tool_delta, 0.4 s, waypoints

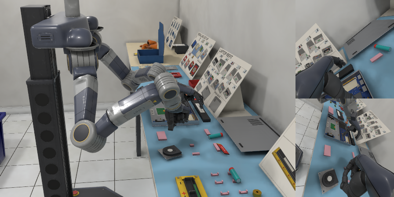R 92 508 998, 1 100 0, 41 0 91, 0, tips 17 41 106, 20 50 107, 7 45 63, -10 43 56, -22 42 51. L 196 550 1300, 22 97 2, -97 22 -9, 93, tips 15 7 124, 24 -100 125, 7 -101 125, -10 -40 66, -21 -39 59. Base. Camera 620, 0 36 93, 100 0 0

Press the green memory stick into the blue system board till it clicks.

R500500500500500500501t503516489i503486489m500499501r500500500l500500500 L501500497500500500497t500500500i498498500m499514499r500500500l500500500 B500500500
